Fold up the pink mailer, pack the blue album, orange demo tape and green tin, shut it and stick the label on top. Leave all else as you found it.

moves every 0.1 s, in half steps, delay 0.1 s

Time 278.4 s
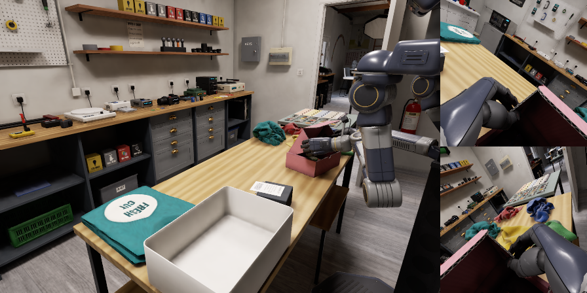C519 R644597563419538545547495588000t516539624i520555626m504552624r487548622l472550610e708584447 L600597529476537590597505523000t516459624i520444625m504446625r488450621l472448609e622596416

hold
hold
Rt500516494i500486495 Lt499485494i500514495
Rt500517494 Lt499484494m501504499
Rm500497499e517504509
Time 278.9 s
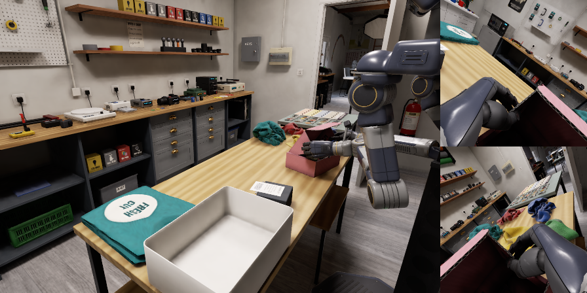C519 R644598562418534546546494588000t516539624i521555626m504552624r487548622l472550610e707583445 L600598529476534591597506523000t515459624i520444625m504446625r488450621l472448609e623596415

Re525506514 Li499515494
Re525508514
Re525508516
Re529508518 L506504504
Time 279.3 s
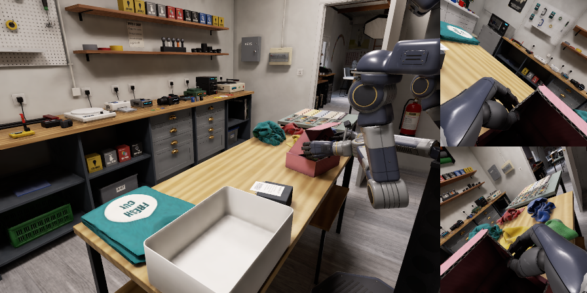C519 R644599562418534546547494588000t516539624i522555627m504552624r487548622l472550610e710584447 L600598529476534591597506523000t516459624i522444626m504446625r488450621l472448609e623596415

Re532506520
R492500495e534508522
Re536508525
Re538508529
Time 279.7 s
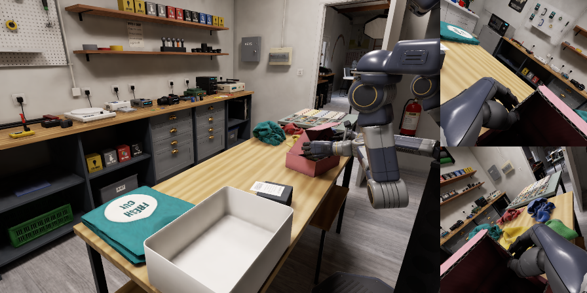C519 R644599562418534546547494588000t516539624i522555627m504552624r487548622l472550610e716585450 L600598529476534591597506524000t516459624i522444626m504446625r488450621l472448609e623596415

Re538506531
Re539506533 Lr499500500
Re537504537
Re537504539
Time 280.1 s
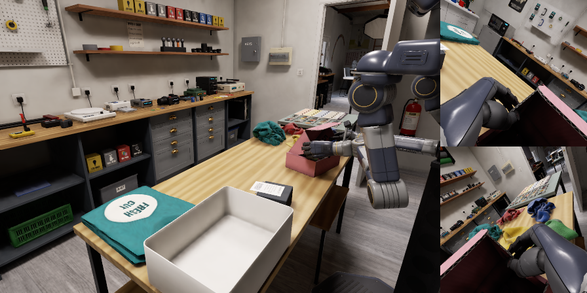C519 R644599562418534546547494588000t516539624i522555627m504552624r487548622l472550610e723586456 L600598529476534591597506524000t516459624i522444626m504446625r488450621l472448609e623596415

Re535504540
R492502495502496502500e528502532 L506506502502504502500
R495510492509498507500e515496509 L510516499509504507500
R497518488513498511500e510494497 L512522495513504511500t499489496i499510496m500503499
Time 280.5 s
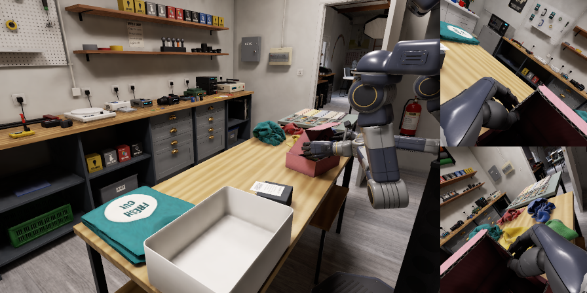C519 R644599562418533546547493588000t516539624i522555627m504552624r487548622l472550610e731586463 L600598529476533591597507524000t516459624i522444626m504446625r487450621l472448609e623596414

R493512488509496507500 L508516495t499498499i500502499m500501500
R491504493 L504506498t500501500i500499500m500499500r500499500l500499500
L502502498500504500500t500502500i500498500m500497500r500497500l500497500
L502498494t499503500i500497500m500496500r500496500l500496500
